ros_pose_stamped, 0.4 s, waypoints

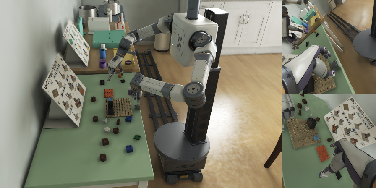R 505 -101 114, 0 0 -100, 88 48 0, 72, tips 15 -12 123, 15 106 124, 6 44 74, -10 40 66, -21 39 60. L 424 135 58, 0 0 -100, 16 99 0, 53, tips 15 -13 124, 23 -81 125, 6 -81 125, -10 -40 66, -21 -39 59. Base. Camera 807 1355 918, -27 -80 -53, -95 30 3
right_pose: {position: {x: 0.5049, y: -0.1009, z: 0.1135}, orientation: {x: -0.511, y: -0.860, z: 0.000, w: 0.001}}
right_gripper: {position: 0.0720}
right_thumb: {thumb_x: 0.0150, thumb_y: -0.0122, thumb_z: 0.1229}
right_index: {index_x: 0.0152, index_y: 0.1060, index_z: 0.1236}
right_middle: {middle_x: 0.0059, middle_y: 0.0437, middle_z: 0.0744}
right_ring: {ring_x: -0.0099, ring_y: 0.0399, ring_z: 0.0662}
right_little: {little_x: -0.0211, little_y: 0.0391, little_z: 0.0597}
left_pose: {position: {x: 0.4239, y: 0.1353, z: 0.0577}, orientation: {x: 0.079, y: 0.997, z: 0.001, w: 0.001}}
left_gripper: {position: 0.0533}
left_thumb: {thumb_x: 0.0153, thumb_y: -0.0127, thumb_z: 0.1244}
left_index: {index_x: 0.0235, index_y: -0.0808, index_z: 0.1252}
left_middle: {middle_x: 0.0063, middle_y: -0.0812, middle_z: 0.1253}
left_ring: {ring_x: -0.0099, ring_y: -0.0401, ring_z: 0.0659}
left_little: {little_x: -0.0211, little_y: -0.0387, little_z: 0.0592}
base: {forward: 0.0000, left: 0.0000, turn_left: 0.000}

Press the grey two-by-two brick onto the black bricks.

right_pose: {position: {x: 0.5052, y: -0.1009, z: 0.1133}, orientation: {x: -0.511, y: -0.860, z: 0.000, w: 0.001}}
right_thumb: {thumb_x: 0.0150, thumb_y: -0.0125, thumb_z: 0.1234}
right_index: {index_x: 0.0156, index_y: 0.1057, index_z: 0.1237}
right_middle: {middle_x: 0.0057, middle_y: 0.0435, middle_z: 0.0739}
right_ring: {ring_x: -0.0100, ring_y: 0.0402, ring_z: 0.0654}
right_little: {little_x: -0.0212, little_y: 0.0392, little_z: 0.0596}
left_pose: {position: {x: 0.4233, y: 0.1374, z: 0.0457}, orientation: {x: 0.079, y: 0.997, z: 0.001, w: 0.000}}
left_gripper: {position: 0.0532}
left_thumb: {thumb_x: 0.0155, thumb_y: -0.0130, thumb_z: 0.1244}
left_index: {index_x: 0.0235, index_y: -0.0809, index_z: 0.1252}
left_middle: {middle_x: 0.0063, middle_y: -0.0812, middle_z: 0.1252}
left_ring: {ring_x: -0.0101, ring_y: -0.0403, ring_z: 0.0652}
left_little: {little_x: -0.0207, little_y: -0.0388, little_z: 0.0592}
